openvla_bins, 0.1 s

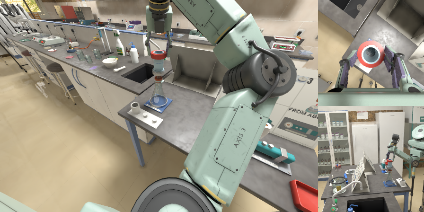R -2 -241 468, -1 45 89, 100 -3 3, 69. Base. Camera 447, 0 -73 -68

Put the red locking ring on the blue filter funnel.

127 135 134 128 128 128 123 128 128 128
